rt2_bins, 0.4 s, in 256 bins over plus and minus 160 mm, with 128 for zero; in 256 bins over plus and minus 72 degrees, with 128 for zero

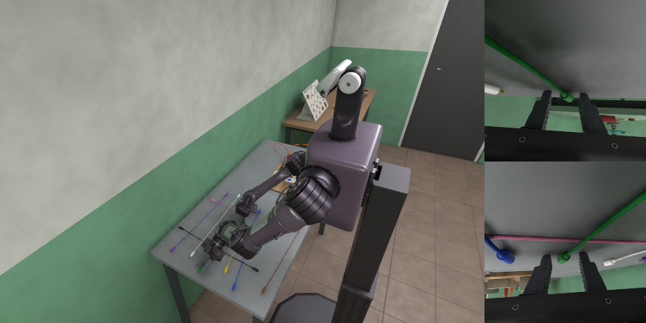R 528 -223 15, 27 -74 -62, 94 34 1, 36. L 526 234 16, 26 75 -61, -94 33 0, 36. Base. Camera -62 756 1095, 45 -70 -56, -86 -51 -4

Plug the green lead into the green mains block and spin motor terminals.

0 128 128 128 128 128 128 223 128 128 128 128 128 128 223 128 128 128
